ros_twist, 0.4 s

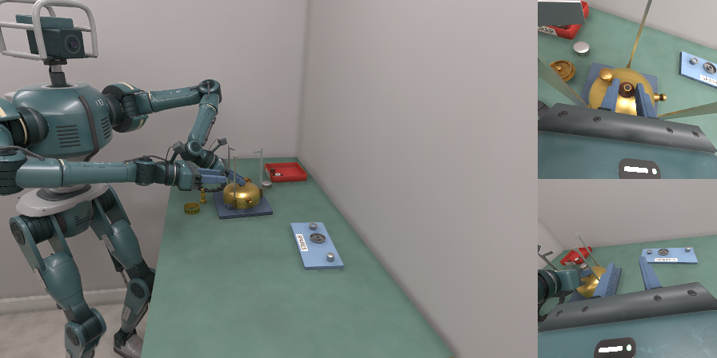R 561 97 203, 58 79 -21, 81 -59 0, 40. L 500 312 101, 59 56 -58, 69 -73 0, 28. Base. Camera 1127 -662 590, -43 82 -38, 88 48 4

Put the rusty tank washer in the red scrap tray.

right_twist: {linear: {x: 0.000, y: 0.000, z: 0.000}, angular: {x: 0.00, y: 0.00, z: 0.00}}
right_gripper: {position: 0.040}
left_twist: {linear: {x: 0.001, y: 0.001, z: 0.017}, angular: {x: 0.00, y: 0.00, z: 0.00}}
left_gripper: {position: 0.000}
cmd_vel: {linear: {x: 0.000, y: 0.000}, angular: {z: 0.000}}
